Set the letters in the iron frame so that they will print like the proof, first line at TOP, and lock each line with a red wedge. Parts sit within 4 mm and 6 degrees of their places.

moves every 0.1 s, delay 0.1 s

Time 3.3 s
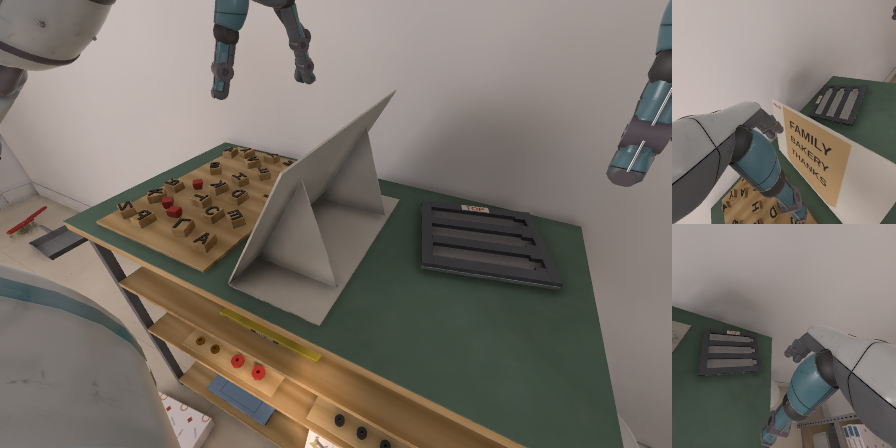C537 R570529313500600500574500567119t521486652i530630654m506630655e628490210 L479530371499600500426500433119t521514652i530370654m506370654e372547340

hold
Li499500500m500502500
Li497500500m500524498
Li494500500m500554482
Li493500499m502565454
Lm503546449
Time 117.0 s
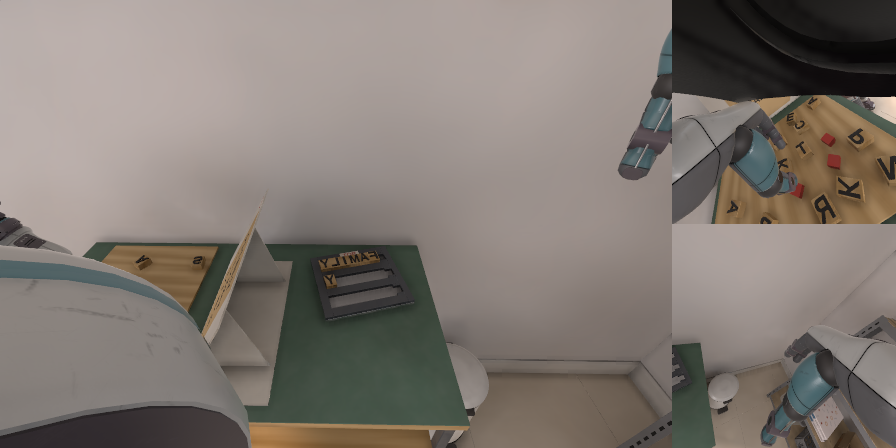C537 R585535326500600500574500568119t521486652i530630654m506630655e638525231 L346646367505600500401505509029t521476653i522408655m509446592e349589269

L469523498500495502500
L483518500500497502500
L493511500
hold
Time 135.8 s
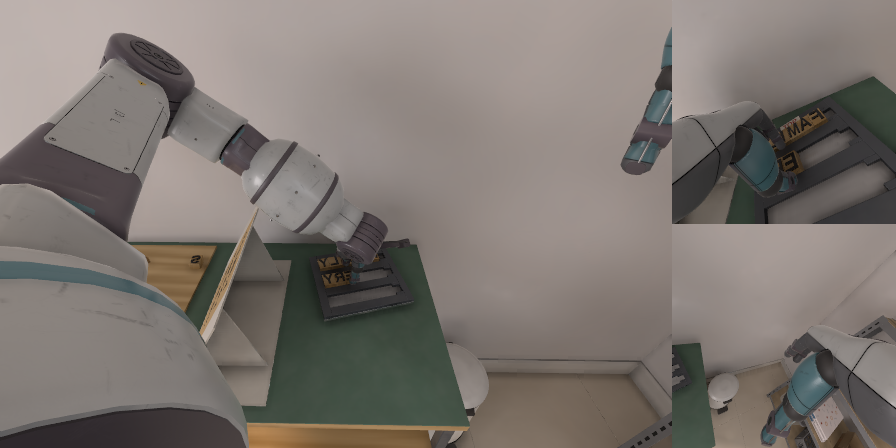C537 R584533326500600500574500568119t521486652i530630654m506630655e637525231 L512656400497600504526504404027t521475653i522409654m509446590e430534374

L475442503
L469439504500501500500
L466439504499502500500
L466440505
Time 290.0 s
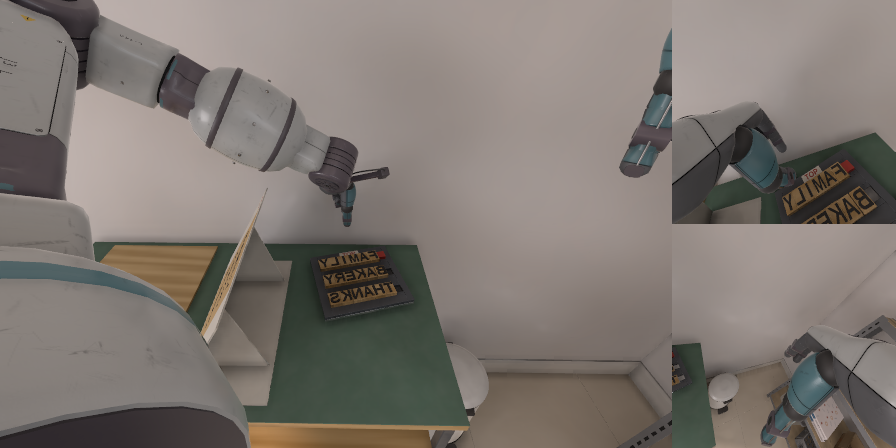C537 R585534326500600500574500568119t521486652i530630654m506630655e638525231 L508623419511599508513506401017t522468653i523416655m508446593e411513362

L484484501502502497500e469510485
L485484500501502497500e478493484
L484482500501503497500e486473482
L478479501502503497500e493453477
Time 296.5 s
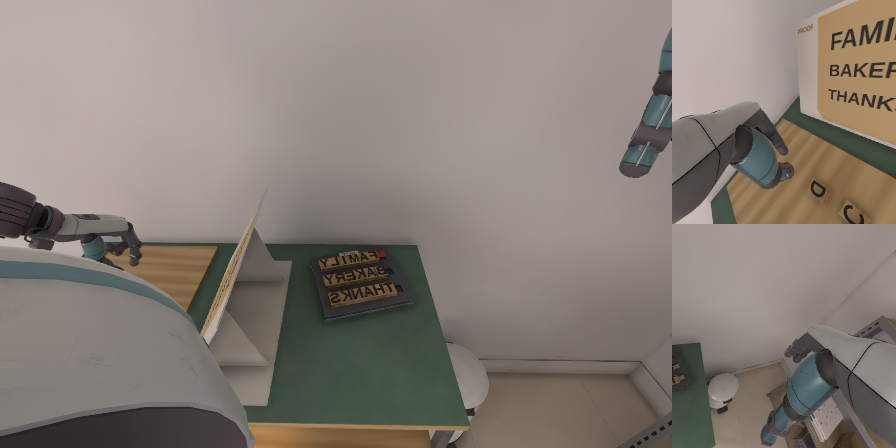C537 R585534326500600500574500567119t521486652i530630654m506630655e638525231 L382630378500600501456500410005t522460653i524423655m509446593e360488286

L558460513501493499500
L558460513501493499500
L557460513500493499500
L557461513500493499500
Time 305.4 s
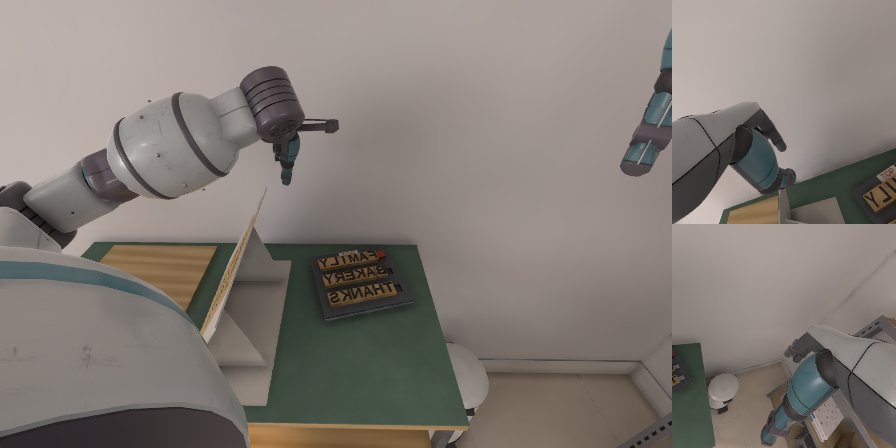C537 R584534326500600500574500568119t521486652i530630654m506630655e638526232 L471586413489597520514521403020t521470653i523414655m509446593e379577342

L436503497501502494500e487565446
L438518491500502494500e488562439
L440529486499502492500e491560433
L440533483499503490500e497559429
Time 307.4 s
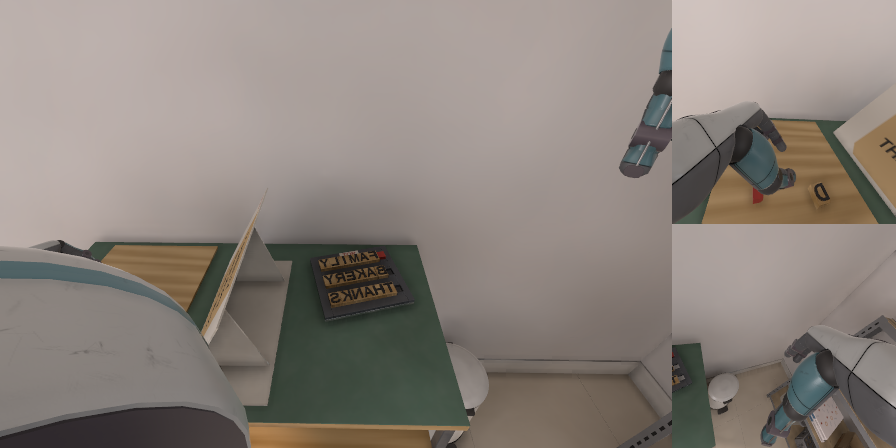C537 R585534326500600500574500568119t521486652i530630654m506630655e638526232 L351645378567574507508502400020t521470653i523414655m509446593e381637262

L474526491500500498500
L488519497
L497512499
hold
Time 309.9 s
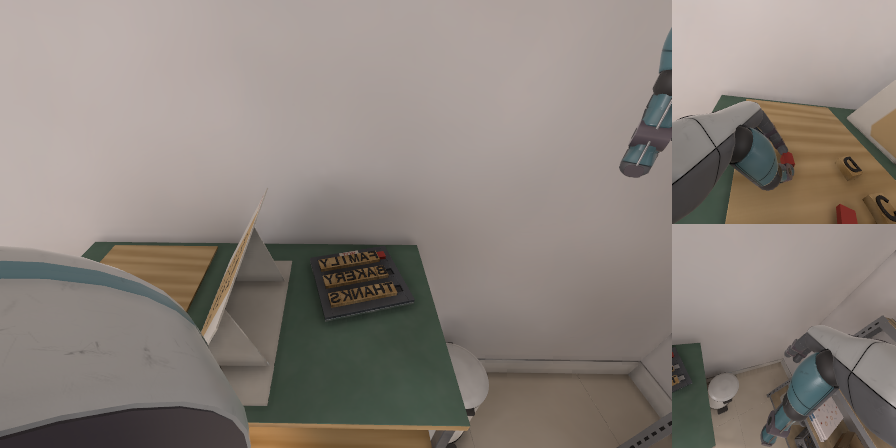C537 R585534326500600500574500568119t521486652i530630654m506630655e638526232 L341662375569572506507502400006t521461653i524423655m509446586e380636265

L503478500499500511500m500500496
L507481500499500520500t502488497i501512497m500500496
L508485500499501526500i501511497m500499497
L510491500498501530500t502489497
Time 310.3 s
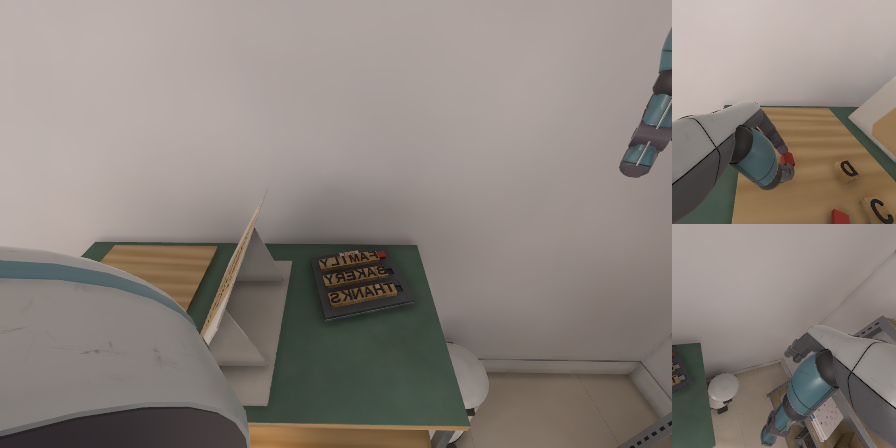C537 R585534326500600500574500568119t521486652i530630654m506630655e638526231 L341654375558581506507502400007t521462653i524423655m509446581e378635261

L510494500498500531500t501490497i501510497m500498498e500499476
L511495501499500531500t501491498i501509498m500499499e502501477
L512497501499500531500e502500479
L512499501499500531500t501492498i501508498e502500480
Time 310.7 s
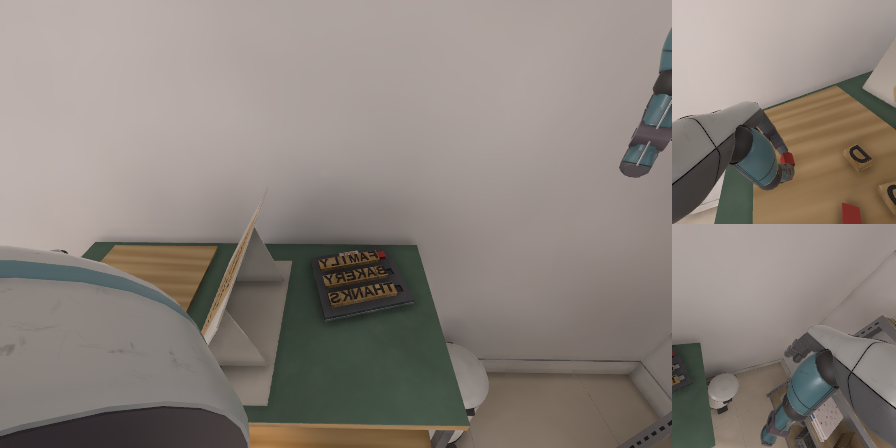C537 R585534326500600500574500568119t521486652i530630654m506630655e638526232 L344652375519598503506502400008t521462653i523422655m509444579e378635251

L512501501499500531500e503500483
L511503500499500531500t501493499i501507498e505502485
L511505500498500532500t501494499i501506498e507504488
L511507500498500532500e509507490
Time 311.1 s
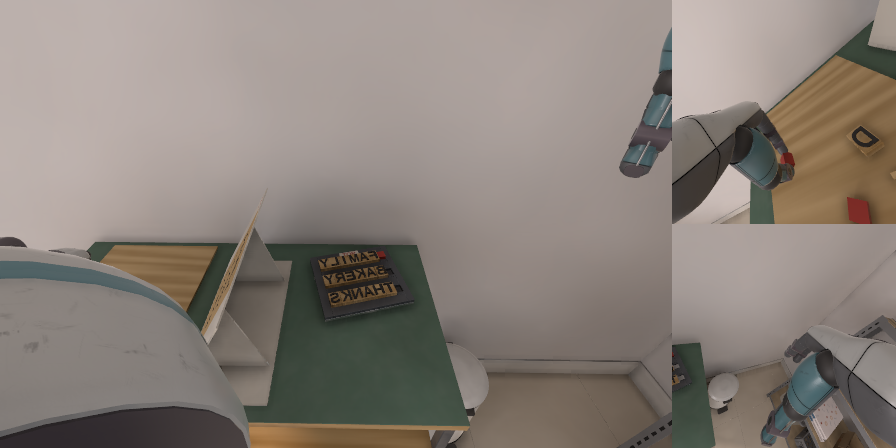C537 R585534326500600500574500567119t521486652i530630654m506630655e638526232 L346652375476597501505502400008t521462653i523422655m509444579e379635244

L510508501499501532500e512509491
L509507501499501528500m500500501e512509493
L507505501499500522500t502492498i501507498
L504510499499500515500
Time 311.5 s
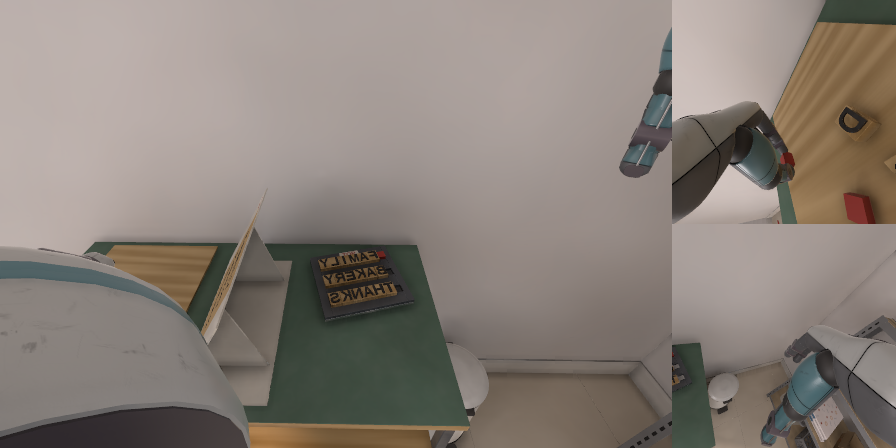C537 R585534326500600500574500568119t521486652i530630654m506630655e638526232 L349654376438579500503502400009t521462653i523422655m509444579e384638240

L501520500t501491498i501508498m500500499
L500524500500500502500t501490498i501509498
L499522500t501490497i501510497
L500515500500500500500t501495499i501505499
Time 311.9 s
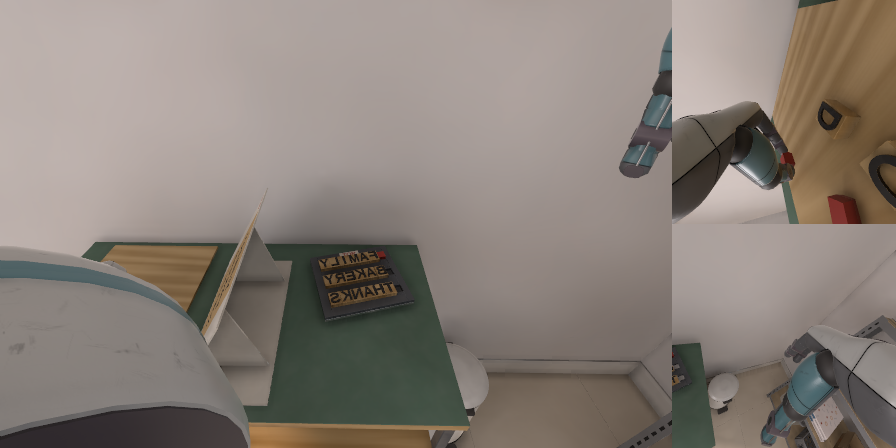C537 R585534326500600500574500568119t521486652i530630654m506630655e638526232 L349660376428570499504502400008t522462653i523422655m509444579e388641239

L500509500t500501500i500501500m500500501
Li500499500
L500500500t500501500
L500499500t500501500i500499500
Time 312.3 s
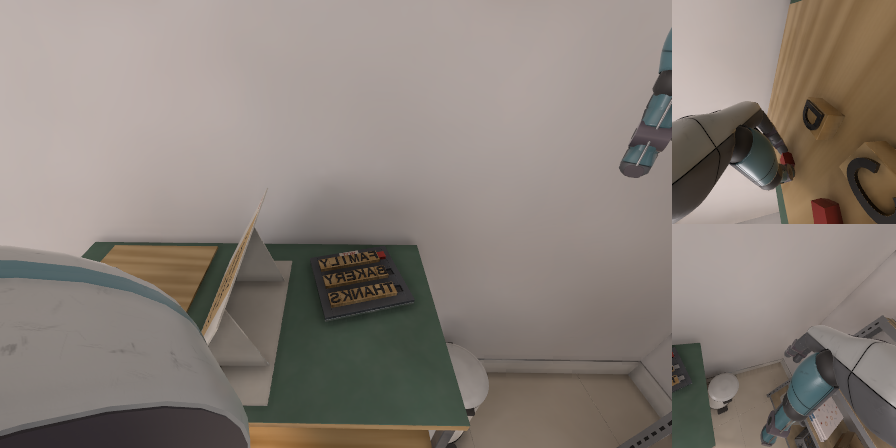C537 R585534326500600500574500568119t521486652i530630654m506630655e638526232 L349664376428570499504502400010t522463653i523421655m509444579e389642238

L500498500t500501500i500499500
L500493500t500505500i499495500
L500485500t500504500i499496500
L500484500m500501504
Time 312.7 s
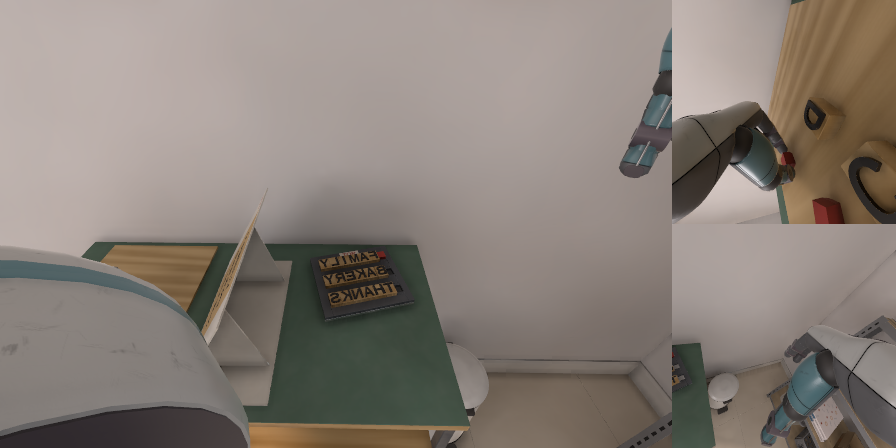C537 R585534326500600500574500568119t521486652i530630654m506630655e638526232 L350663376428570499503502400013t522465653i523419655m509444579e389642238

L500491500m500500507
Lm500500507
Lm500500503
Lm499500503
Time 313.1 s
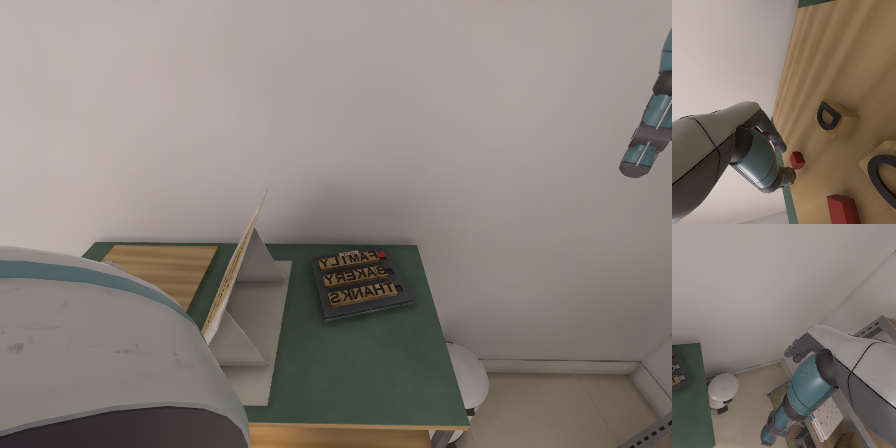C537 R585534326500600500574500568119t521486652i530630654m506630655e638526232 L350659376428570499503502400017t522468653i523416655m509445586e387641239

L500498499
L501492497500501498500m500500503
L502486494500504495500m500500503
L504486486499509487500
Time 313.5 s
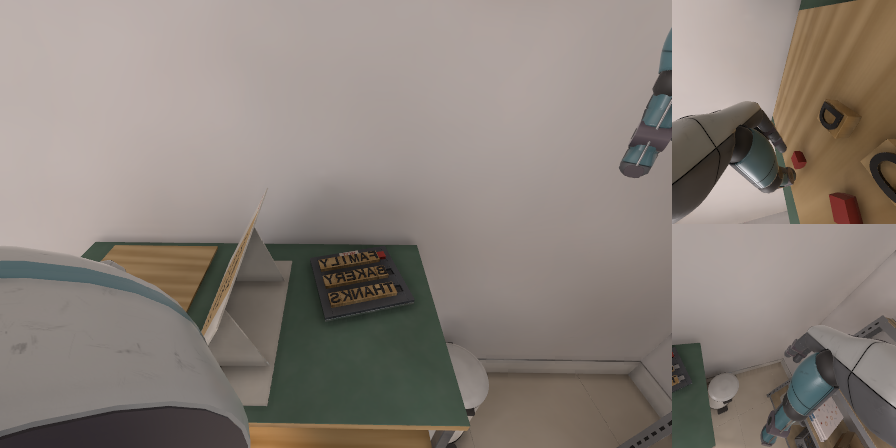C537 R585534326500600500574500568119t521486652i530630654m506630655e638526231 L350657375429571499503502400017t522468653i523416655m509445589e387640238

L507490477498515479500m500500502
L508492472498518475500m500500502
L509494472496519474500
L509496474494518474500e476463476
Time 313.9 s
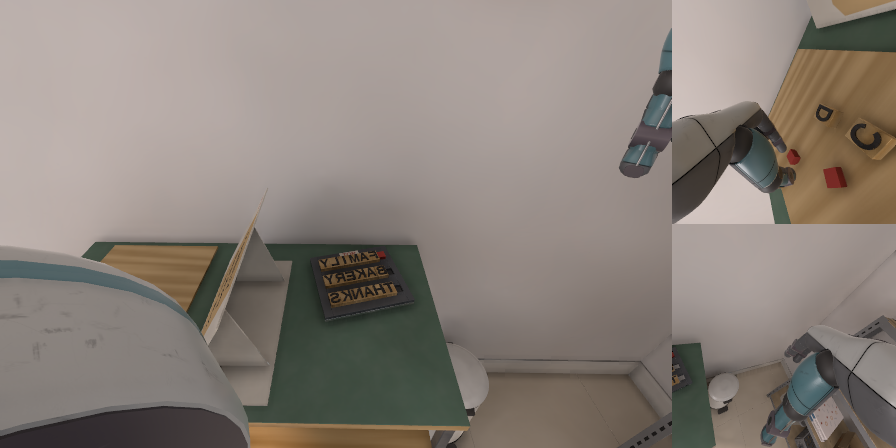C537 R585534326500600500574500568119t521486652i530630654m506630655e638526232 L354654367452587509483501402017t522468653i523416655m509445592e378629227

L509499475493518474500e482471485
L509501476492518473500e485477493
L509502477490518475500
L506505483492514481500
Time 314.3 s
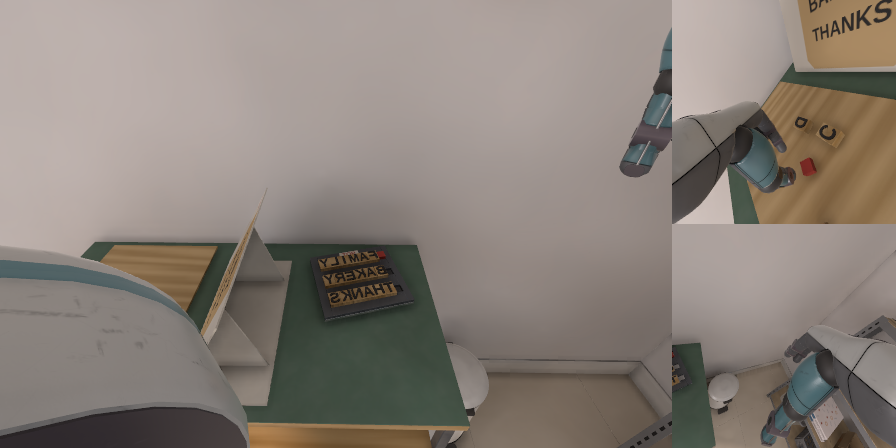C537 R585534326500600500574500568119t521486652i530630654m506630655e638526231 L359654356486599508459501409017t522468653i523416655m509445592e370616220

L504509491495508489500
L502508497
L502504499
hold
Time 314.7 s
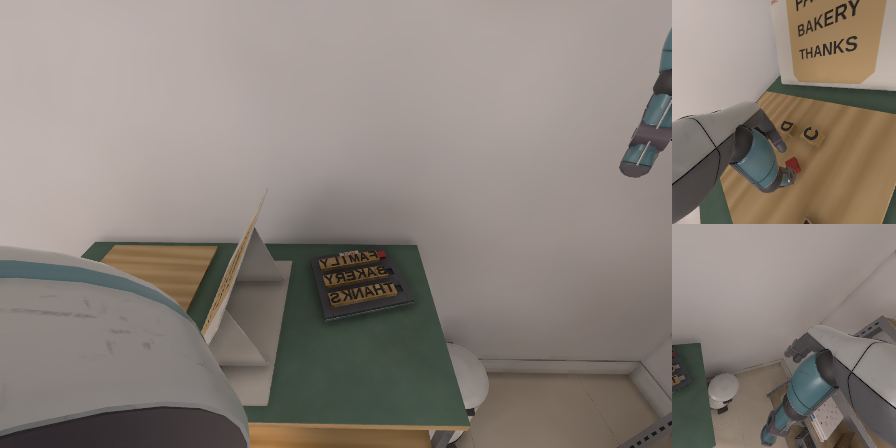C537 R585534326500600500574500568119t521486652i530630654m506630655e638526231 L362656353500600502450502413017t522468653i523416655m509445592e367613221

hold
hold
hold
L499503500499500500500
L498505501
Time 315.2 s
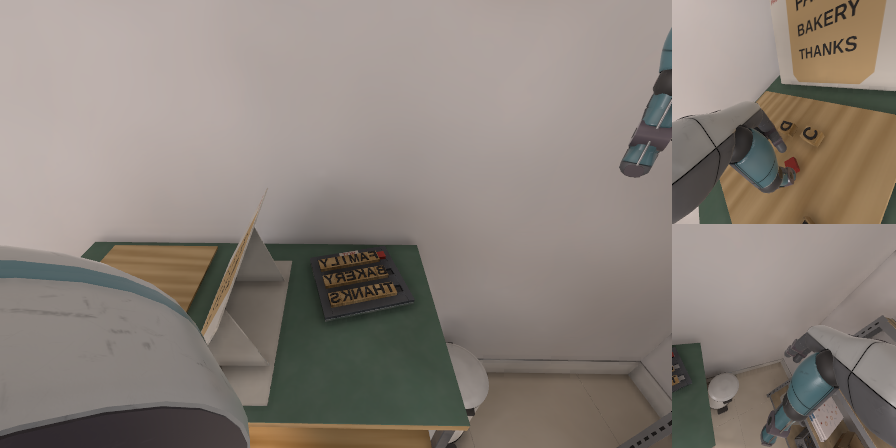C537 R585534326500600500574500568119t521486652i530630654m506630655e638526232 L362657353500600502450502413017t522468653i523416655m509445592e367613221

L498510501
L499514500t500498500i501503500
L500515500t500494500i501506500
L500512500
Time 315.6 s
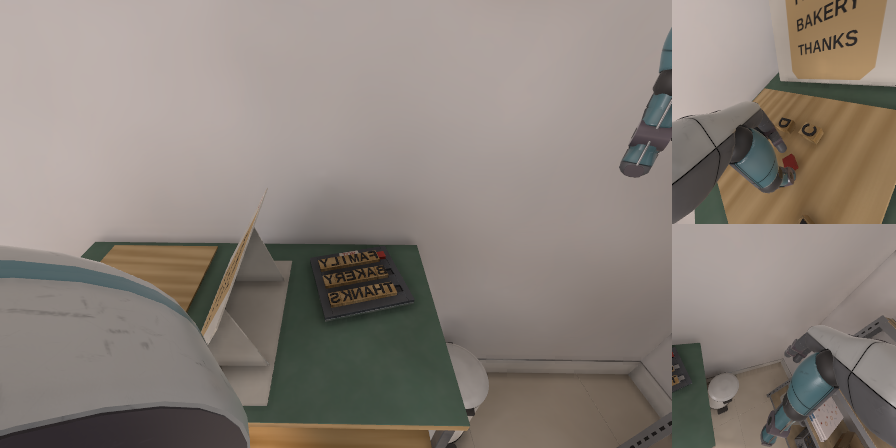C537 R585534326500600500574500568119t521486652i530630654m506630655e638526232 L361660353500600501450501413016t522468653i523417655m509445592e368614222

L501507500t499495500i500504500
Lt500495499i501506499
Lt501489497i502512497m500501496
Lt502488496i502513496
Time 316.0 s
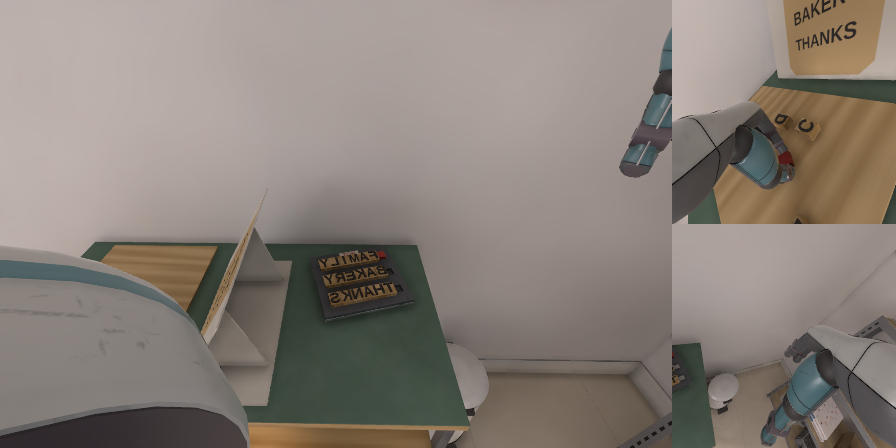C537 R585534326500600500574500568119t521486652i530630654m506630655e638526232 L361664353500600501450501413009t521463654i524422655m509445592e369615222

Lt501491497i501510497m500500496
Lt501493498i501508497m500500496
Li501507498m500500496
L500496500t501491498i501509498m500500496
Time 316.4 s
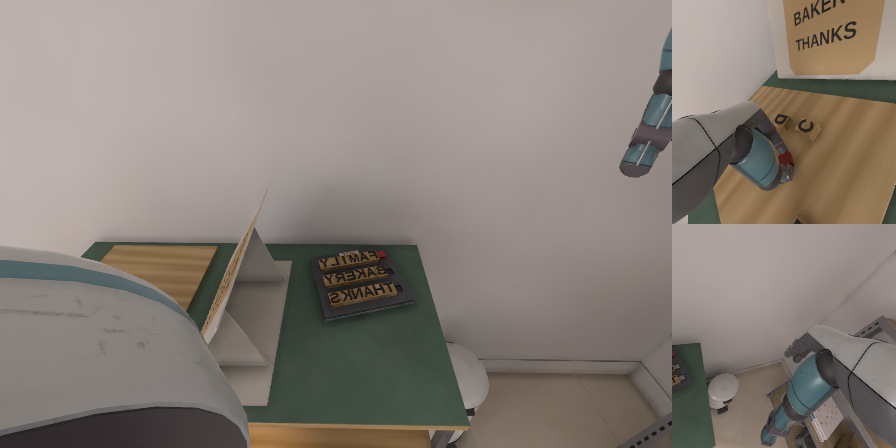C537 R585534326500600500574500568119t521486652i530630654m506630655e638526232 L361664353500600501450501413008t521462653i524423655m509446587e369615222

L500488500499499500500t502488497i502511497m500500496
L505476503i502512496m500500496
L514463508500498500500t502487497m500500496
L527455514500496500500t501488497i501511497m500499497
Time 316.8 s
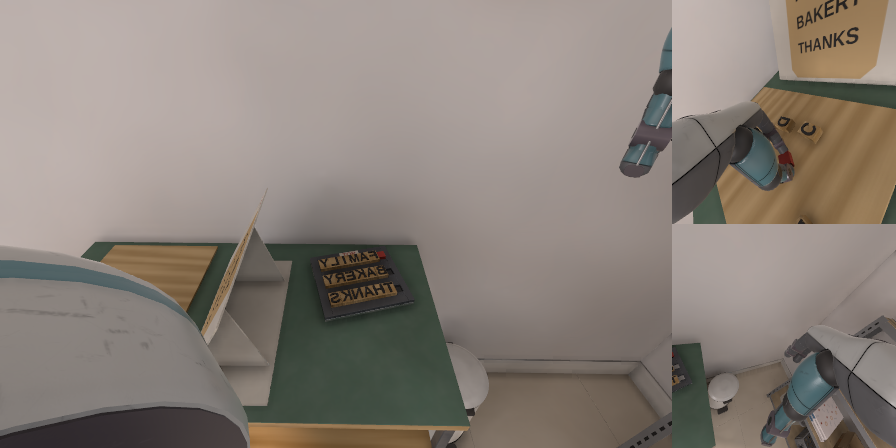C537 R585534326500600500574500568119t521486652i530630654m506630655e638526232 L362659353500600500451500413007t521462653i524423655m509446582e367613222

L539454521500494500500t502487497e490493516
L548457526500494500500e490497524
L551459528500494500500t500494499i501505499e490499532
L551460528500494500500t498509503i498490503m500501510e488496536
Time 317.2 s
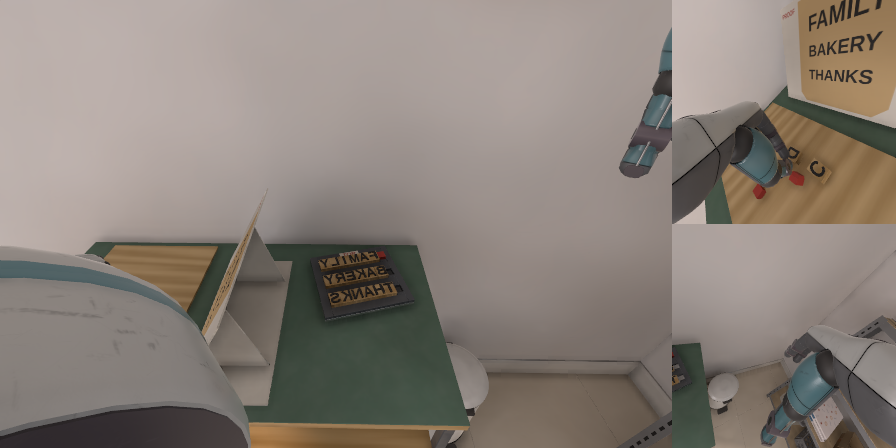C537 R585534326500600500574500568119t521486652i530630654m506630655e638526232 L376642361500600501457501410000t523452650i525433652m509445579e363610228

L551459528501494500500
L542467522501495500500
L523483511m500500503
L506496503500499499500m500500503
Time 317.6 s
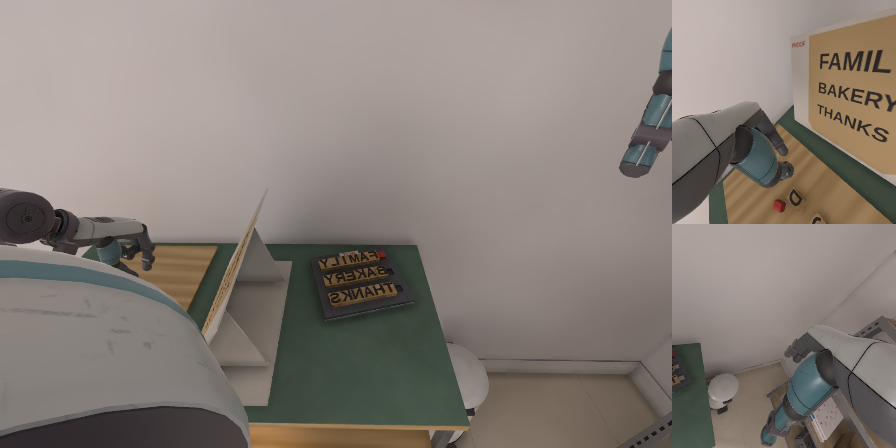C537 R585534326500600500574500568119t521486652i530630654m506630655e638526232 L396626371499600501465501406004t521459653i524424655m509446588e358608243

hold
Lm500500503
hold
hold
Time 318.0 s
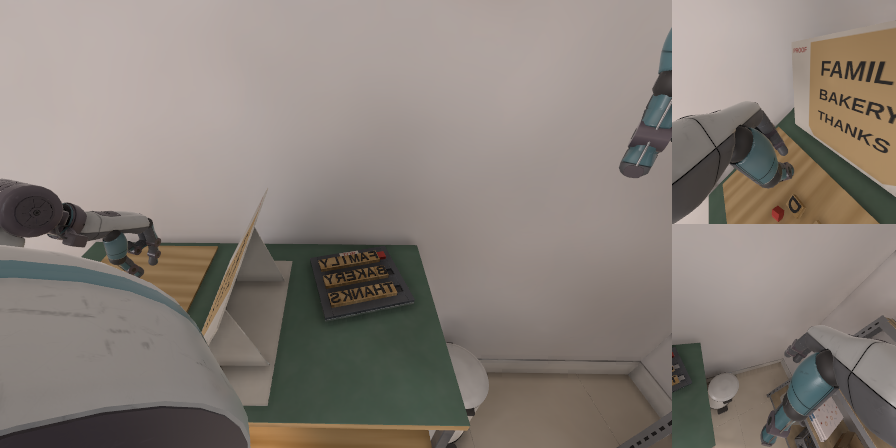C537 R585534326500600500574500568119t521486652i530630654m506630655e638526232 L397625372500600501466501406005t521460653i523423655m509446592e358608245

L497502501499505499500t500502500i500498500
L493505501499512497500t500505500i499495500
L486510503497524494500t500508500i499492500
L481515504494535491500t500508500i499493500e493492527
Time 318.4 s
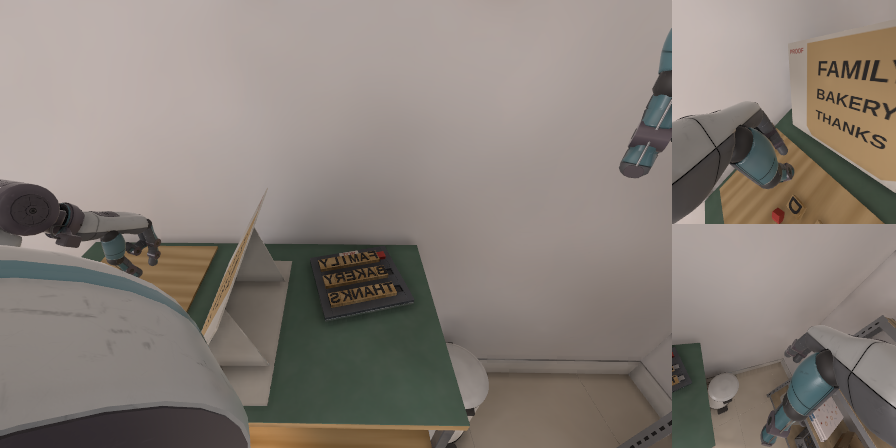C537 R585534326500600500574500568119t521486652i530630654m506630655e638526232 L396626372501600500459501409008t521462653i523421655m509446593e357607245

L477518507491544489500e491488548
L477520508489549489500
L477520509487550492500
L479520508485551495500
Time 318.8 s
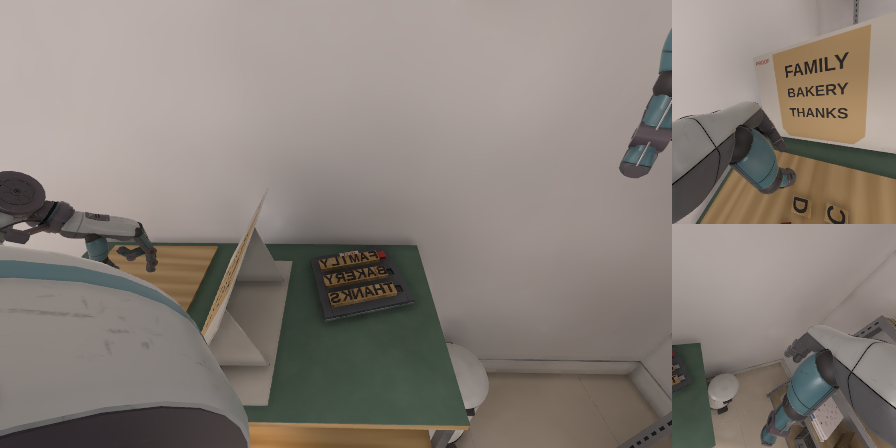C537 R585534326500600500574500568119t521486652i530630654m506630655e638526232 L388632373511598486417501444019t521470653i522414655m509446593e354603261

L480520508484551498500
L481519507484551500500
L483518506485547503500e509457576
L485516505487544505500e508443567
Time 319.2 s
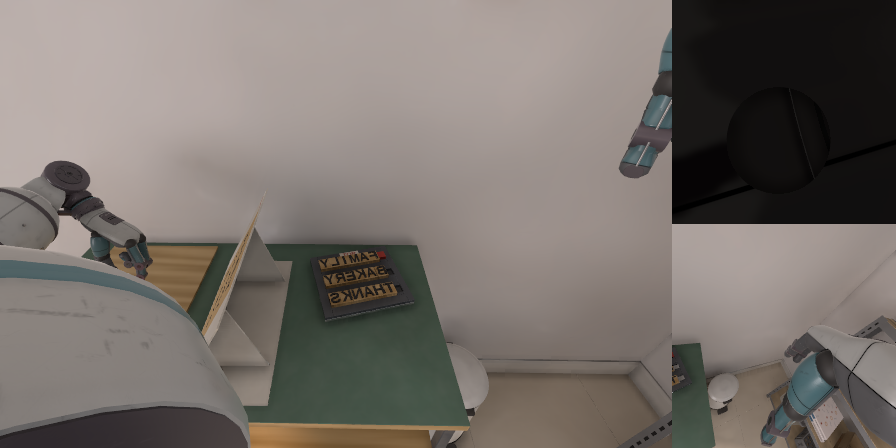C537 R585534326500600500574500568119t521486652i530630654m506630655e638526231 L379641375499593463401503510020t521470653i522414655m509446593e354591292

L485517504488543508500e511436562
L485519502489546510500e518444561
L487520501490544511500e521461550
L490518501492538510500e518476535
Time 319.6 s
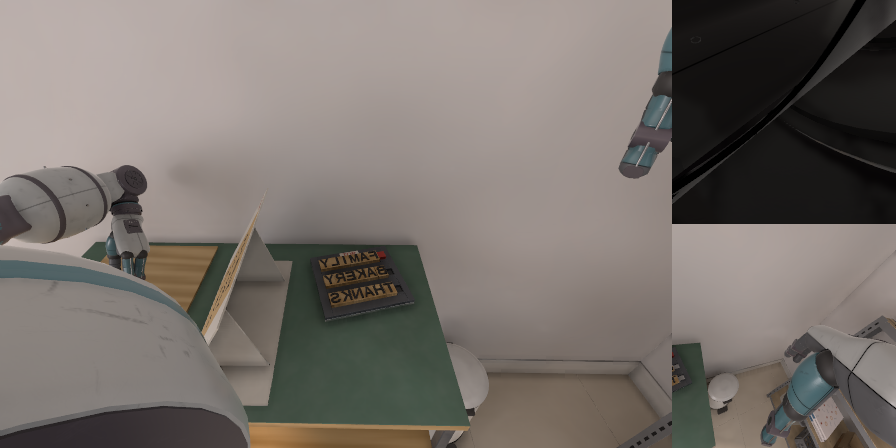C537 R585534326500600500574500567119t521486652i530630654m506630655e638526232 L371647376466584458424502565020t521470653i522414655m509446593e358569317

L493517500495527508500e513486522
L495516499498515504500e508493513
L498511499499506502500
hold
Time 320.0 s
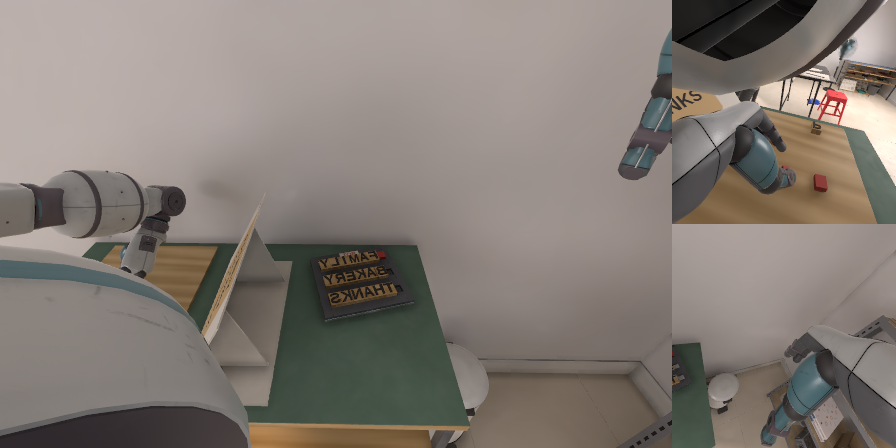C537 R585535326500600500574500568119t521486652i530630654m506630655e638526231 L367654377444577469455503589020t521470653i522414655m509446593e364562328

hold
hold
hold
L499506500502500500500
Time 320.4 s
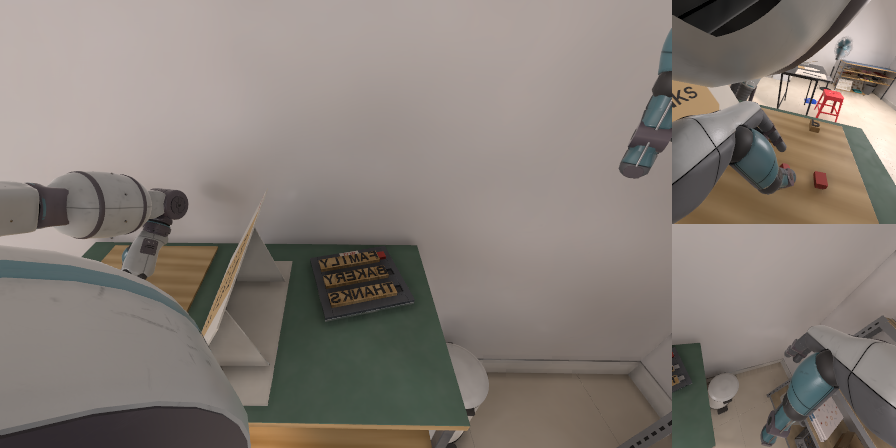C537 R585534326500600500574500568119t521486652i530630654m506630655e638526232 L367656377443576469456503590020t521470653i522414655m509446593e364562329

L498513501503500499500
L498517500
L500517501t500496500i500503500
L501515501t501493500i501506500
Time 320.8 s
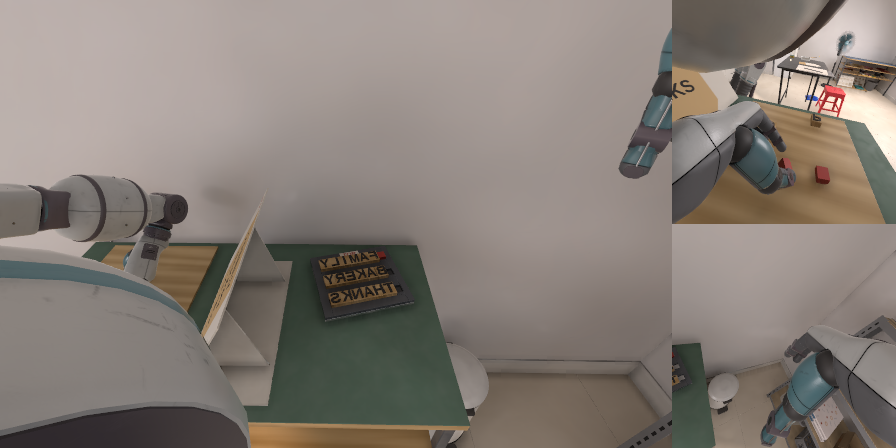C537 R585534326500600500574500568119t521486652i530630654m506630655e638526232 L367661377443577471456501590019t521470653i522414655m509446593e365562330

L501512500i501506500
L500506500t500495500i501506500
L499502500t500498499i500503499
Lt500494498i501506498m500500498
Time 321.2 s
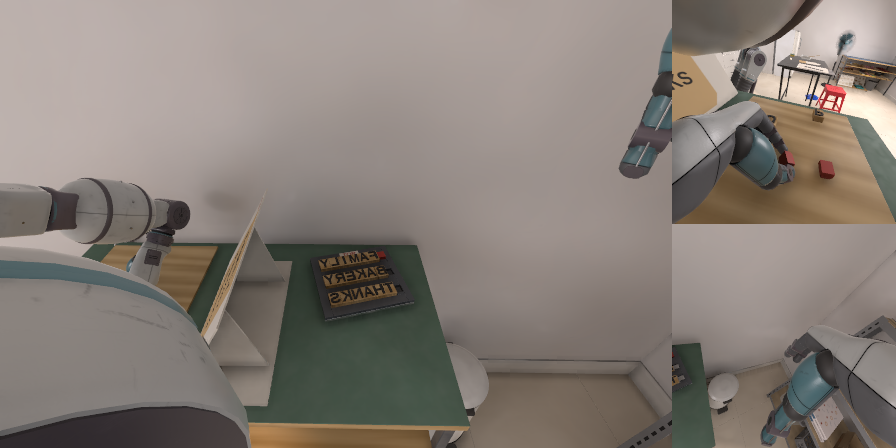C537 R585534326500600500574500568119t521486652i530630654m506630655e638526231 L367665377443577471456501590009t522463654i523421655m509446593e367562332

Lt500490497i501509497m500501496
Lt501490498i502510498
Li501509498m500500496
Lm500500496
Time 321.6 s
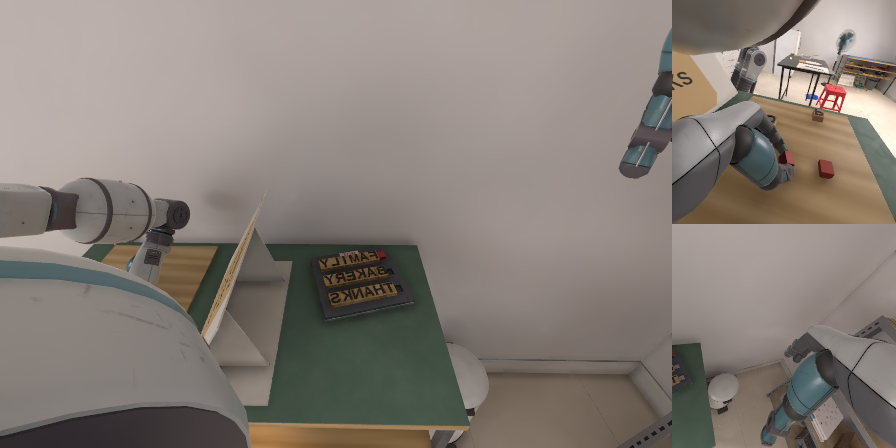C537 R585534326500600500574500568119t521486652i530630654m506630655e638526232 L367665377443577471456501590007t521462653i524422655m509447589e367562332

L500499499m500500496
L500497499m500500496
L500493500
L500490500m500500496
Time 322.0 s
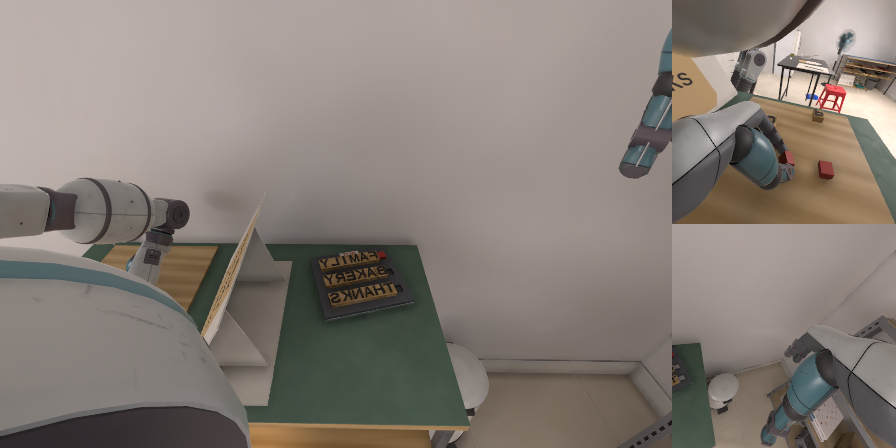C537 R585534326500600500574500568119t521486652i530630654m506630655e638526232 L367664377443577472456501590007t521462653i523423655m509446584e366562332

L500488500
L500486500
L500488500m500499498
hold
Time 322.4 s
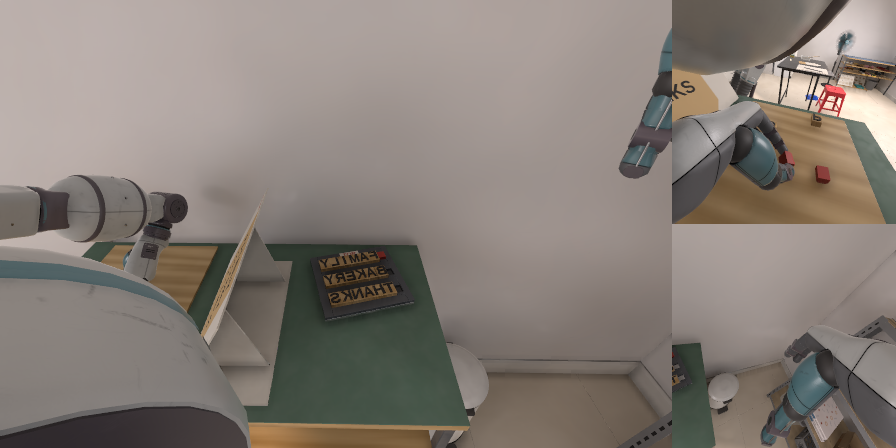C537 R585534326500600500574500568119t521486652i530630654m506630655e638526232 L367659377444578472456501590007t521462653i523423655m509446581e364563329

hold
Lm500499499
hold
L500499500
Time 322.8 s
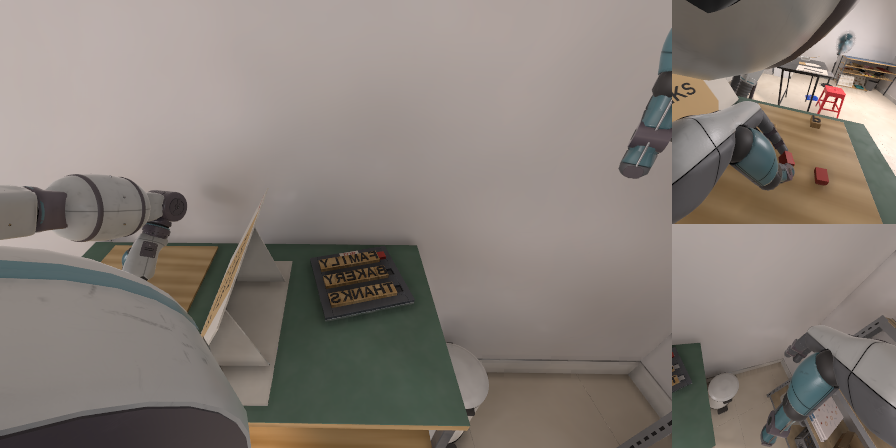C537 R585534326500600500574500568119t521486652i530630654m506630655e638526231 L367658377443577472456501590008t521462653i523423655m509445579e364563328

L501494500500499500500
L502488500500497500500e497498497
L510481501501494498500e494498491
L520474501502490496500e493503490
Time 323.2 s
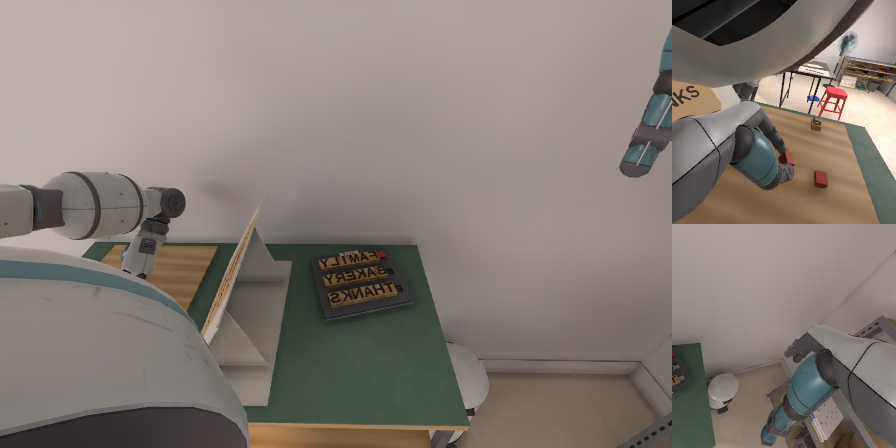C537 R585534326500600500574500568119t521486652i530630654m506630655e638525231 L367655377444578470454501589008t521462653i523423655m509444579e363562327

L533466503505485494500e490504485
L540461503507480492500e488504482
L547457502510476489500e485509475
L550454502512474487500
